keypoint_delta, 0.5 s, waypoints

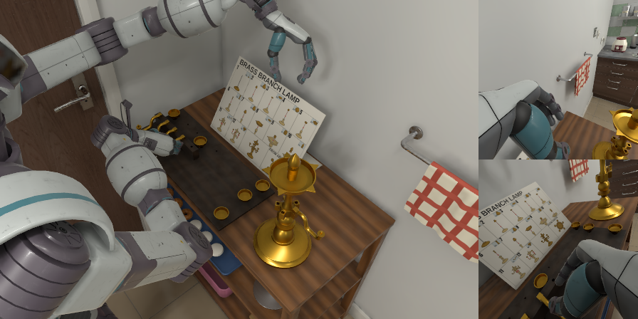R -230 1006 1009, 20 65 73, 88 20 -42, 12, tips 21 35 153, 23 81 155, 9 54 93. L 139 671 923, -3 90 -44, -100 0 6, 42, tips 22 -27 153, 34 -90 155, 9 -89 154. Base. Camera 1117, 0 74 67, 100 0 0

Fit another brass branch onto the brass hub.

R482530518515498498506497499t500500500i500499500m500500500 L500500500505500499496500500t500500500i500500500m500499500 B500500500
